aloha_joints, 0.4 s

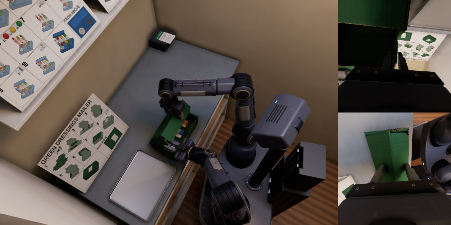R joints -46 19 -37 80 -5 95 -63, 415 -169 186, -12 3 -99, -96 26 12, 58. L joints -59 20 -7 133 -124 51 138, 423 -30 135, 93 -24 -28, 25 97 -1, 18. Torso joints 339. Base. Camera 180 425 1364, 20 -45 -87, -96 -25 -9
[-1.030, 0.348, -0.121, 2.328, -2.162, 0.889, 2.406, 0.16, -0.810, 0.325, -0.641, 1.404, -0.095, 1.651, -1.106, 0.53, 0.339, 0.000, 0.000, 0.000]

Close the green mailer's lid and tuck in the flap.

[-1.034, 0.340, -0.119, 2.331, -2.153, 0.888, 2.398, 0.16, -0.811, 0.324, -0.642, 1.404, -0.098, 1.651, -1.104, 0.52, 0.339, 0.000, 0.000, 0.000]
